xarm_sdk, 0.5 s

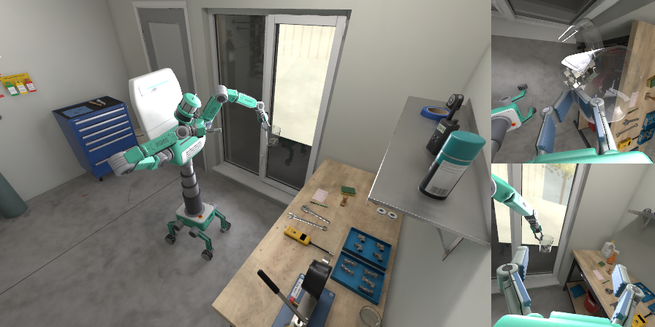R 402 -123 1426, 56 83 -7, 83 -55 6, 116. L 532 480 1148, 39 3 -92, 92 6 39, 5. Base. Camera 1068 -1181 2036, -33 74 -58, 91 40 0
right.set_servo_cartesian([402.4, -122.9, 1425.7, 138.6, -84.6, 97.5])
right.set_gripper_position(850)
left.set_servo_cartesian([531.5, 479.9, 1148.5, 157.0, -0.1, 94.1])
left.set_gripper_position(37)
base.move(0.0, 0.0, 0.0)

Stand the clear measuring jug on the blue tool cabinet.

right.set_servo_cartesian([402.8, -123.2, 1425.4, 138.9, -84.7, 97.2])
left.set_servo_cartesian([532.1, 479.8, 1150.1, 156.4, -0.2, 94.1])
left.set_gripper_position(0)
base.move(-158.0, -42.6, 4.7)
